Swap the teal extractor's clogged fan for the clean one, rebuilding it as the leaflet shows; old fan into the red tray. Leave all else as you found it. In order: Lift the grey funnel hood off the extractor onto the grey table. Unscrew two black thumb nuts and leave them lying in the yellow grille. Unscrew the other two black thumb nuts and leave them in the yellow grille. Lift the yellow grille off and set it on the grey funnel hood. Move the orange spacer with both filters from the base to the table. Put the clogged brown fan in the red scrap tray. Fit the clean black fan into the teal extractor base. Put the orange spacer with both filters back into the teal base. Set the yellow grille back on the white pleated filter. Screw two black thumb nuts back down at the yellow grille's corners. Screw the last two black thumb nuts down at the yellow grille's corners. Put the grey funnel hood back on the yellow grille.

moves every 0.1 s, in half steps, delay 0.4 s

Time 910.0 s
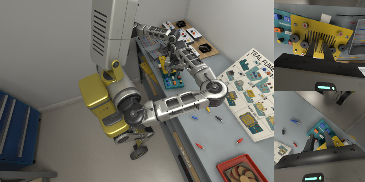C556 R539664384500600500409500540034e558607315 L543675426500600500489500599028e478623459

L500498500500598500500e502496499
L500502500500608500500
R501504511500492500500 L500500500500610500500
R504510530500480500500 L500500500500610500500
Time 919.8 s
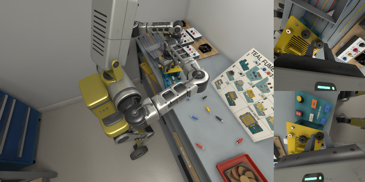C556 R534674406500600500433500425031e552616336 L551674446501600500567500575031e480623458

R500500500500610500500 L500500500500610500500
R500500500500610500500e498490499 L501500498500610500500
R500500500500610500500 L501500498500610500500e502496501
R500500500500610500500 L501500498500610500500
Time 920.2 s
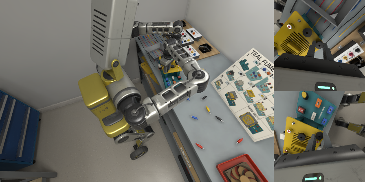C556 R534674406500600500416500446025e552615336 L551674447500600500584500554024e480623458

R500500500500594500510 L500500500500596500510
R500500500500518500506 L498500499500518500506
R500500500500436500500e501504498 L500500500500434500500e500496500
R500500500500398500500 L500500500500398500500
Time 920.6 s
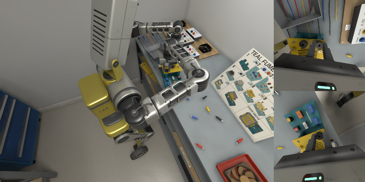C556 R534674406500600500403500526025e552613336 L551674447500600500597500475024e480623458

R502500501500390500500 L500498500500390500500
R502500501500390500500e499504502 L500500500500390500500
R500500500500390500500 L500500500500390500500e501498498
R498500499500390500500 L500500500500390500500
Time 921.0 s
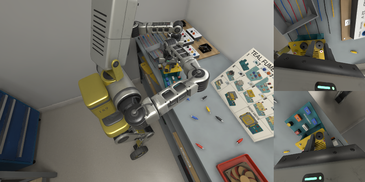C556 R534674406500600500400500500031e552614336 L551674446500600500600500500030e480623458

R500502500500404500470 L500500500500406500470
R500502500500482500500 L500502500499482502500
R500498500501566498500e500502500 L500500500500564500500e500494500
R500498500501604498500e498488501 L500500500500604500500
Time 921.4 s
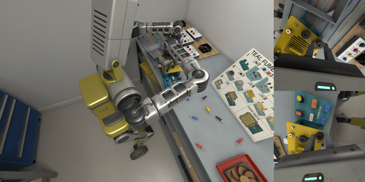C556 R534674406500600500433500426031e552615336 L551674446501600500567499575030e480623458

R500498500500610500500 L500500500500610500500
R500498500500610500500 L500500500500610500500
R500498500501610498500e498488501 L500500500500610500500
R500498500501610498500 L500500500500610500500
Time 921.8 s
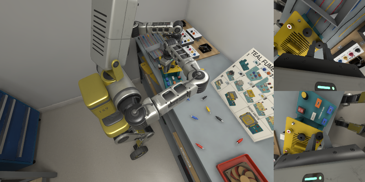C556 R534674406500600500416500446025e552615336 L551674446500600500584500554025e480623458

R502498501500602500500 L500500500500602500500e502496499
R502498501500564500500 L500500500500564500500
hold
hold
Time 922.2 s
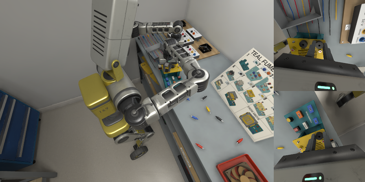C556 R534674406500600500403500526025e552614336 L551674447500600500597500474025e480624458

hold
hold
hold
hold
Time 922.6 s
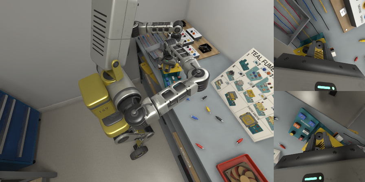C556 R534674406499600500414500552025e552613336 L551674446500600500586500449025e480623458

R502498501501454498510 L500500500500454500510
R502498501501408498505e499502502 L500500500500408500505
R502498501500390500500 L500500500500392500500
R498500499500390500500e500504500 L500500500500390500500e501494498
R498502499500390500500 L501500498500390500500
R500500500500390500500 L500498500500390500500
R500500500500390500500 L500498500500390500500
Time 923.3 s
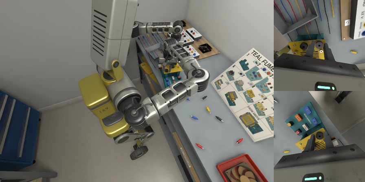C556 R534674406500600500400500499030e552614336 L551674447500600500600500501030e480624458

R500502500500406500470e502504501 L500500500500406500470
R500500500500482500500 L500500500500484500500
R500500500501566498500 L500502500500566500500
R500500500500604500500 L500502500500602500500
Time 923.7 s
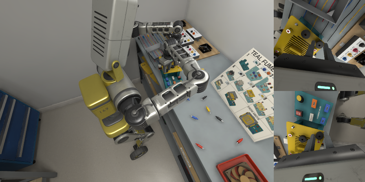C556 R534674406500600500433500425030e552616336 L551674446500600500566500575030e480624458

R500500500500610500500e498490499 L500502500500610500500
R500500500500610500500 L500502500499612502500e500498500
R500500500500610500500 L500502500499610502500
R500500500500610500500 L500502500500610500500
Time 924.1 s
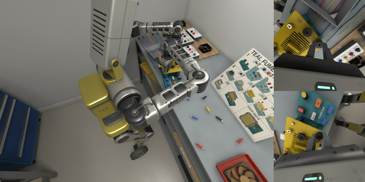C556 R534674406500600500416500446024e552616336 L551674446500600500584499555024e480623458

R500500500500594500510 L500502500500594500510
R500500500500516500506e498494501 L500502500500518500506e500496500
R500500500500434500500 L500500500500436500500
R500498500500398500500 L500498500500398500500
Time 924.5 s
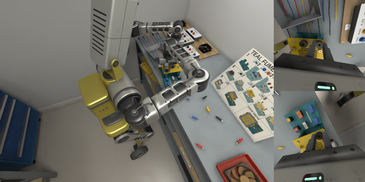C556 R534674406500600500403500526024e552614336 L551674446500600500597500474024e480623458

R500498500500390500500 L500500500500390500500
R500500500500390500500e500502500 L500500500500390500500e501496502
R500502500498390499500 L500500500500390500500
R500500500500390500500 L500500500500390500500
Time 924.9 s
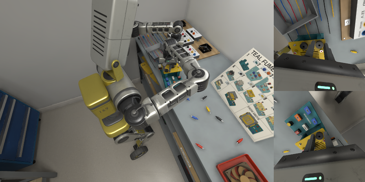C556 R534674406500600500400500499030e552614336 L551674446500600500600500500030e480623458

R500500500500406500470 L500500500498404499470
R500500500500484500500 L500500500498482499500
R500500500500566500500e498490501 L500500500500566500500e501494502
R500500500500602500500 L500500500500604500500
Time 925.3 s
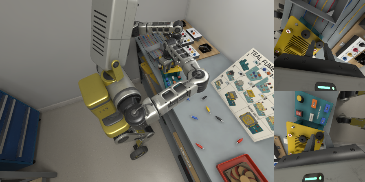C556 R534674406500600500434500425030e552616336 L551674446500600501567500574030e480623458

R500500500500608500500 L500500500500610500500
R500500500500610500500 L500500500500610500500
R500500500500610500500e498488501 L500500500500610500500e501496502
R500500500500610500500 L500500500500610500500
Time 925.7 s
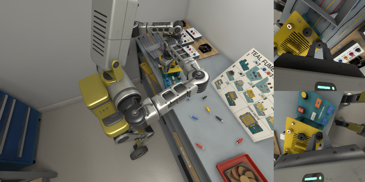C556 R534674406500600500416500445023e552615336 L551674446500600500584500554023e480623458

R500500500500596500510 L500500500500594500510
R500500500500518500507 L500500500500518500507
R500500500500434500500e500502500 L500500500500434500500e501496502
R500500500500396500500 L500500500500396500500
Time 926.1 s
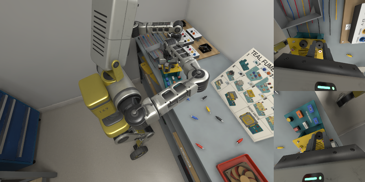C556 R534674406500600500403500525023e552614336 L551674446500600500597500474023e480623458

R500500500500390500500 L500498500500390500500
R500500500500390500500e499504502 L500500500500390500500
R500500500500390500500 L499500502500390500500e500494500
R500500500500390500500 L500500500500390500500
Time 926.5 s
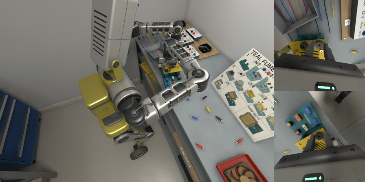C556 R534674406500600500400500499030e552614336 L551674446500600500600500501030e480623458

R500500500500406500470 L500500500500406500470
R500500500500484500500 L500502500499484502500
R500500500501566498500 L500500500500566500500
R500500500501602498500e498488501 L500500500500602500500
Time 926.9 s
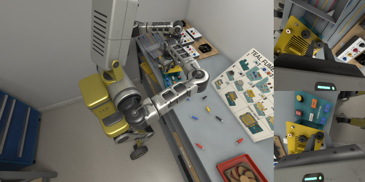C556 R534674406500600500434500425030e552616336 L551674447501600500566500575030e480623458

R500500500500610500500 L500500500500610500500e500498500
R500500500500610500500 L500500500500610500500
R500500500500610500500 L500500500500610500500
R500500500500610500500 L500500500500610500500e498496499
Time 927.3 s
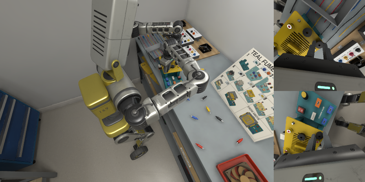C556 R534674406500600500416500445024e552615336 L551674446500600500584500555024e480624458

R500500500500594500510 L500500500500594500510
R500500500500518500506 L500500500500518500506
R500500500500436500500e500500500 L500500500500436500500
R500500500500398500500 L500500500500398500500
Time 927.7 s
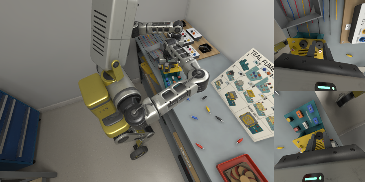C556 R534674406500600500403500526024e552614336 L551674446500600500597500474024e480623458

R500500500500390500500 L500500500500390500500
R500500500500390500500e502512501 L500500500500390500500e500496500
R500500500500390500500 L502500501500390500500
R500500500500390500500e501504498 L500498500500390500500
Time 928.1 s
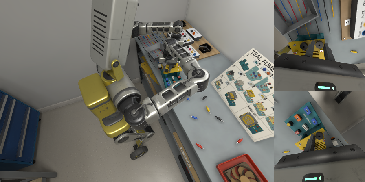C556 R534674406500600500400500500030e552614336 L551674446500600500600500500030e480623458

R500502500500398500500 L498500499500398500500e502500501
R500500500500436500500 L500498500500436500500
R500498500
R500500500500496500500 L500502500
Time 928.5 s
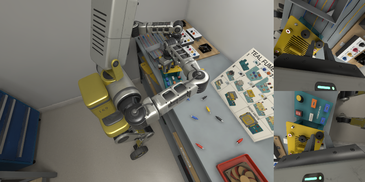C556 R534674406500600500433500426030e552616336 L551674446500600500567500574030e480624458

L500502500500500500500
L500500500
R500500500501508498470 L500500500500508500470
R500500500500548500500 L500500500500546500500
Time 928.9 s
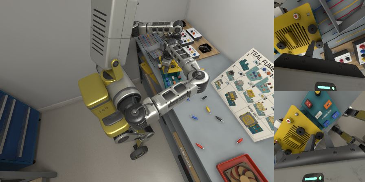C556 R534674406500600500457500410030e552616336 L551674446500600500543500590030e480623458

R500500500500588500500 L500500500500588500500
R500500500500606500500e498490501 L500500500500606500500
R500500500500610500500 L500500500500610500500e502496501
R500500500500610500500 L500500500500610500500
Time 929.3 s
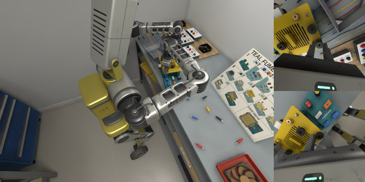C556 R534674406500600500444500417025e552616336 L551674446500600500556500583025e480623458

R500500500500610500500 L500500500500610500500
R500500500500610500500 L500500500500610500500
R500500500500594500510e498492499 L500500500500594500510e500494500
R500500500500518500505 L500500500500518500506
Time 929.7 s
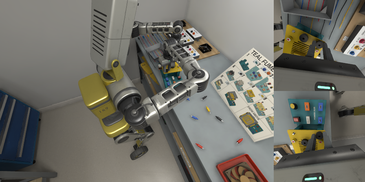C556 R534674406500600500401500484025e552614336 L551674446500600500599500516025e480623458

R500500500500434500500 L500498500500434500500
R500500500500396500500e503508497 L500500500500396500500
R500500500500390500500 L500502500500390500500
R500500500500390500500 L500500500500390500500
